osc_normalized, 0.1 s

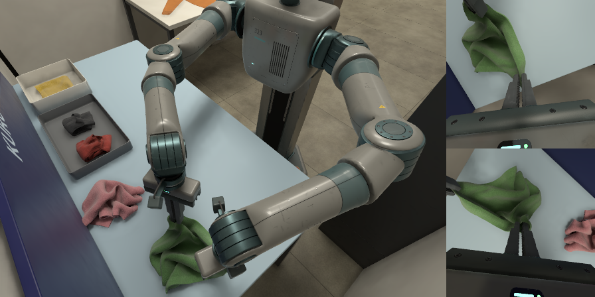R 744 141 105, 13 6 -99, 36 -93 -1, 7. L 751 316 106, -1 -11 -99, -92 40 -3, 6. Base. Camera 871 417 765, -47 -40 -79, -66 76 0

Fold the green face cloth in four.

[-0.020, -0.010, 0.064, -0.001, -0.001, 0.014, 0.93, -0.041, -0.001, 0.062, -0.001, 0.002, 0.077, 0.88, 0.000, 0.000, 0.000]
